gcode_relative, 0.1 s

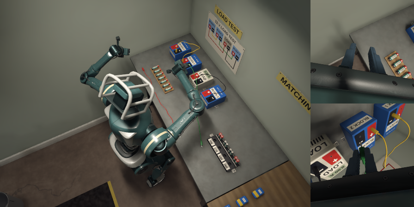R 589 155 174, 61 37 -71, 12 84 54, 13. L 345 530 222, 55 39 -74, 58 -81 0, 30. Base. Camera -141 -594 1471, 25 43 -87, 77 -63 -9

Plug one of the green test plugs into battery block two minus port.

T1 G91 G1 X13.6 Y7.6 Z-4.0 A-6.3 B-3.6 C6.6 S0.3
